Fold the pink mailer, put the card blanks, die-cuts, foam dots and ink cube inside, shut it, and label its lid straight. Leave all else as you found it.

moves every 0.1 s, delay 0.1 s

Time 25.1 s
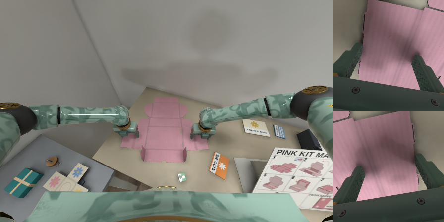C551 R549656321504600500600496498083e597554299 L445656325496600500600504498082e395563291 E500552

R488481499500500507500 L513481498500500493500
R486481500500500509500 L515481498500500491500
R487483499500500509500 L514483498500500491500
R499491499500500508500 L501492499500500492500
R514501499 L487502499499500494500
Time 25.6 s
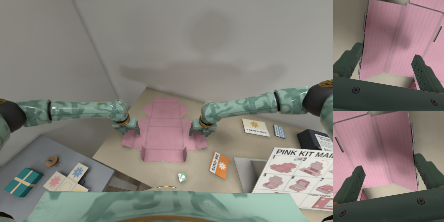C551 R545647321495600500600505498081e601549298 L449647325505600500600495498080e392558291 E500552

R520512499500500503500 L481512499
R518520499 L482520500
R507522499 L493522500
R495519500 L505519500
R488512501501500498500 L512512499501500502500
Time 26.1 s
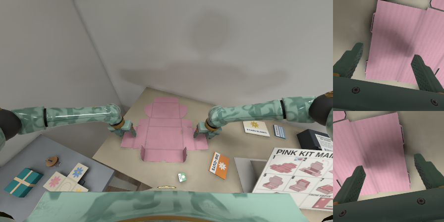C551 R552655321492600500600508498080e606553294 L442655325509600499600491498079e388562286 E500552

R486504500501500496500 L514504499501500504500
R489495499500500496500 L510495499
R490487500 L510486499500500501500
R487480500500500505500 L513480499500500496500
R484478499500500510500 L516479499500500491500
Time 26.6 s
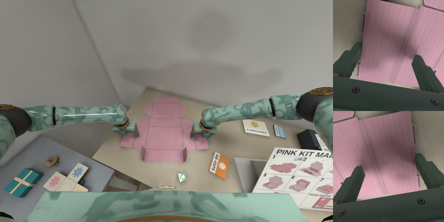C551 R548654321498600500600502498083e600554297 L446654325503600500600497498082e393562290 E500552

R481479499501500512500 L519479499500500487500
R479482499500500513500e509494495 L521481499500500486500
R478485500500500512500 L522485499499500488500
R481488501500500508500 L519489499499500493500
R486496500500500502500 L514496499500500499500
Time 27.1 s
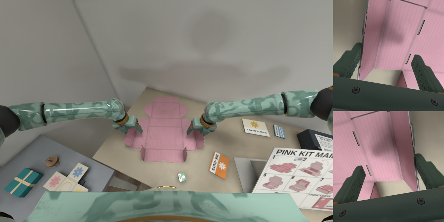C551 R539644321481598501598519498081e605550295 L454644325520598499598480499080e389559288 E500552

R493505500500500496477 L507505499501500504478
R503512499500500491500 L497512500501500508500e512500510
R511515499500500488464 L489515500500500511460
R514514499500500489500 L486513500500500512472
R512510499500500491500 L488510500500500510500
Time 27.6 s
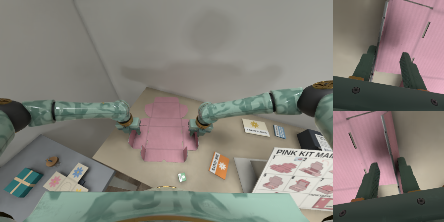C551 R541649321495600501600505498031e598551300 L453649325505600500600495498030e395559293 E500552

R508506499499500494500 L493508500
L497503500500500502500
hold
R500499500500500500478 L501499499500500500479
L501499500
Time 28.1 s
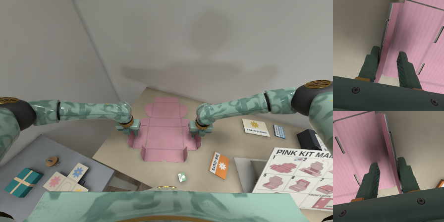C551 R543651321500600500600500498026e596551300 L451651324500600500600500498008e396560293 E500552

hold
hold
R500500499501500500492 L500500500500500500491
hold
R499499499 L501498499
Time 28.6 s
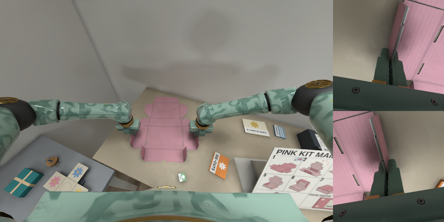C551 R543651321501600500600499498002e596551300 L451651325500600500600500498002e396560293 E500552

R497491500 L502490499
R496482500 L504482499
R493478500 L507478499
R490478499500500501500 L510479499
R486479500 L514480500
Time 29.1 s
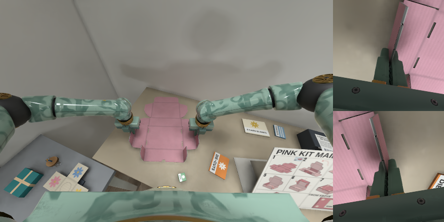C551 R541644321501600500600499498002e597547301 L452643324500600500600500498002e395556294 E500552

R484482500 L516482499
R482484500 L518484499
R480486500 L520486499
R478490500 L522489499
R479493500 L520493499
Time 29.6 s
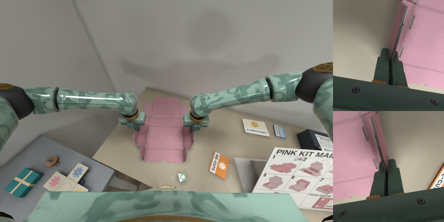C551 R533635321501600500600499497002e592542303 L461635324499600500600501498002e399552298 E500552

R491498500 L508498500
R505503500500500501520 L495502500500500499520
R513507499 L488506500
R514509500500500501540 L486509500500499499535
R517510499501500501526 L482510501
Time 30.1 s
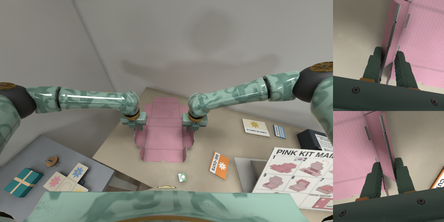C551 R533636321501600500600499497036e591542304 L461636324500600500600500498036e400552298 E500552

R521512499501500500523 L479512500501500500521
R523514499 L477514500
R523515500 L478515500
R515510499 L486510500
hold
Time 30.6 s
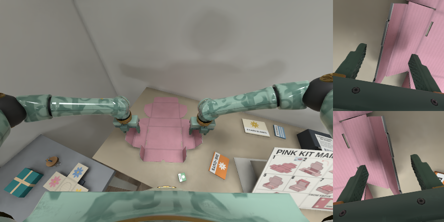C551 R544643321500600501600500498070e599546299 L450643324500600500600500498070e393556292 E500552

hold
R500499500
R500499504500500500503 L500499503500500500503
R500500523500500501500 L501500523500500499500
R499502544500500502503e486504507 L503502544500500498503
R498504554500500503500e480508509 L505504554500500498500
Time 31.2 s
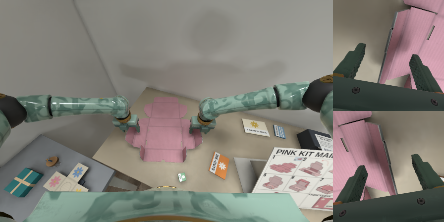C551 R544643328500600500600500498076e596547301 L450643331501600500600499498076e397557296 E500552

R494506552500500503503 L509507552500500497504
R483515535500500504500 L519515535500500496500
R474525517501500505500 L528524516501500495500
R478526506 L522526505501500496500
R488523501501500502500 L512523501501500498500
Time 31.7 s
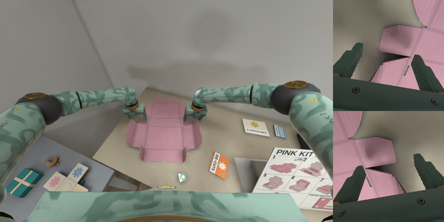C551 R537650346493600499600507498079e585556304 L458650349507600499600493498080e411563300 E500552

R496518500 L504518500
R500513499 L501513499
R499506500 L500506500
R499502499501500500500 L500503499
hold
